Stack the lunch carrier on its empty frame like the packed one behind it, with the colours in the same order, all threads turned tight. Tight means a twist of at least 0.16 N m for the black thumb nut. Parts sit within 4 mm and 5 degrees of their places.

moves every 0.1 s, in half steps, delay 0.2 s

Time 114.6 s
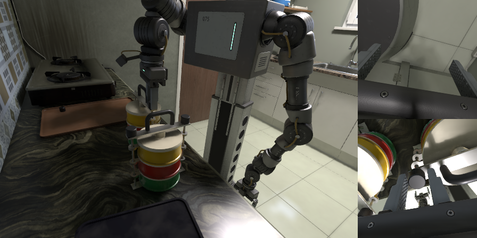C528 R481566390500600500450500587032e462466442 L597722423493600494554498416110e625595413

R500500500500388500500e500500500
R500500500500388500500e500502500
R500500500500386500500
R500500500500388500500e500498500
R500500500500388500500e493506500
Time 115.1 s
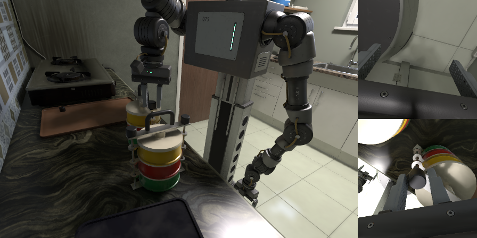C528 R481567389500600500400500500032e462466442 L597722423493600494554498416110e625595413

R499500502501388498500e497502501
R499500502500388500500e500500500
R500498500500388500500e498502499
R500500500500388500500e501500498
R500500500500388500500e503500499
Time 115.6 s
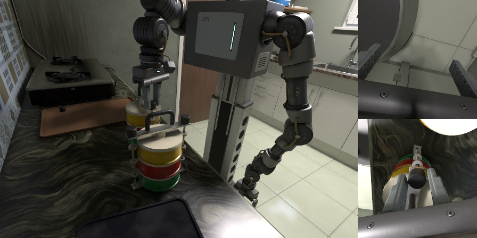C528 R480567390500600500450500413032e462466442 L597722423493600494554498416110e625595413

R500500500500412500500
R500500500500458500500
hold
hold
R500500500500500500491
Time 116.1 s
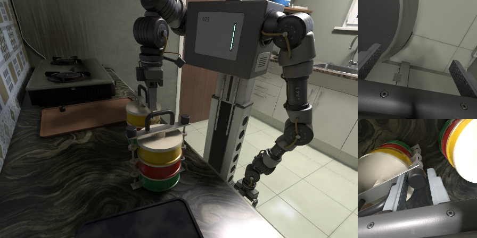C528 R480567389500600500529500404032e462465442 L597722423493600494554498416110e625595413

hold
hold
hold
R500498500500526500500
R500498500500570500500
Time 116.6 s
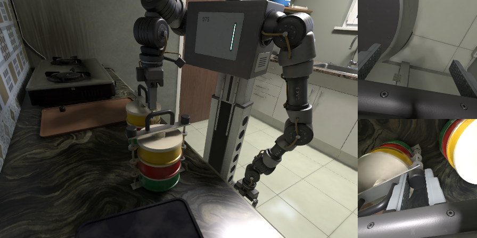C528 R480567389500600500530500404025e463465442 L597722423493600494554498416110e625595413

R500498500500600500500
R500498500500612500500
R500498500500614500500
R500498500500614500500
R500498500500612500500
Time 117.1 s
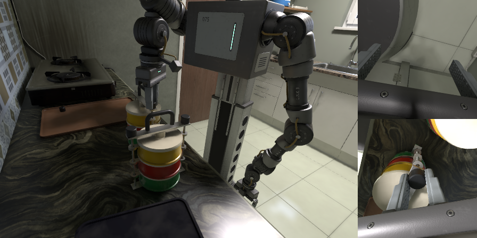C528 R480567389500600500457500410025e459469442 L597722423493600494554498416110e625595413

R500498500500612500500
R500500500499614502500
R500498500499614502500e493510500
R502498501500614500500
R502500501500612500500e499498502
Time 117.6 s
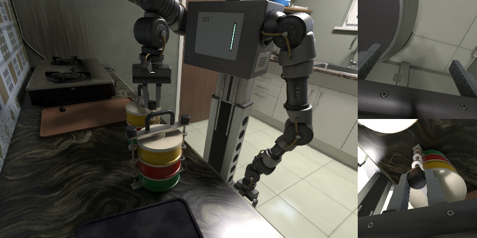C528 R480567389500600500400500493025e455477442 L597722423493600494554498416110e625595413

R502500501500610500500e502496501
R502500501500612500500e502494501
R500500500500612500500
R500498500500612500500e500500500
R502498501500612500500e502494501
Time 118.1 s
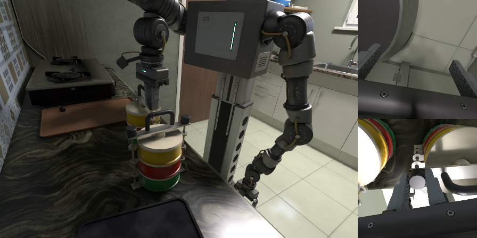C528 R480567389500600500445500583025e454477442 L597722423493600494554498416110e625595413

R502500501499612502500e502496501
R502500501500610500500e500500500
R500500500500612500500e500502500
R500498500500612500500e502496501
R500498500500612500500e497504501
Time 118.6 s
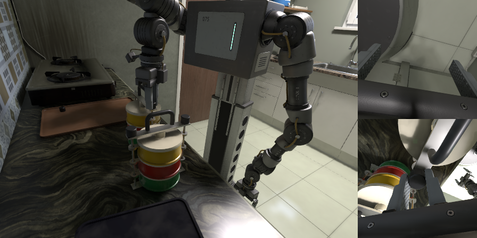C528 R480567389500600500544500590025e454477442 L597722423493600494554498416110e625595413

R500498500500614500500e500500500
R500498500500614500500e497502501
R502498501500588500500
R502498501500542500500
hold
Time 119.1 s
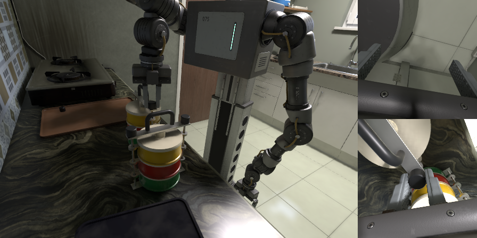C528 R480567389500600500600500509025e454478441 L597722423493600494554498416110e625595413

hold
hold
hold
R500498500500500500507
hold
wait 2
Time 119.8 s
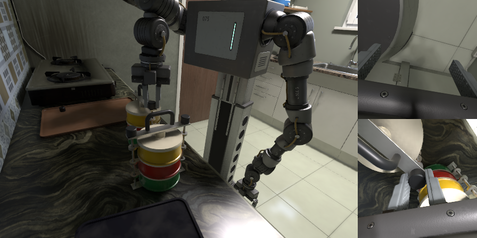C528 R480567389500600500600500498029e454479441 L597722423493600494554498416110e625595414

R499502502500474500500
R499500502500430500500e508480503
R502500501500400500500
R502500501500390500500
R500500500500388500500e515472503
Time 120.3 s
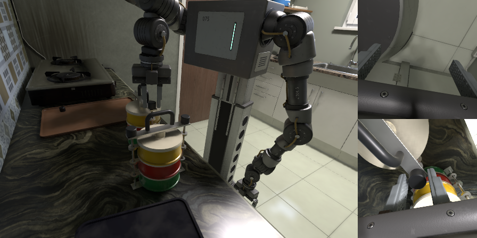C528 R480567389500600500598500522032e454477442 L597722423493600494554498416110e625595413

R498498499500388500500
R499498502500388500500
R500500500500388500500
R500500500500388500500e521472502
R500500500500388500500
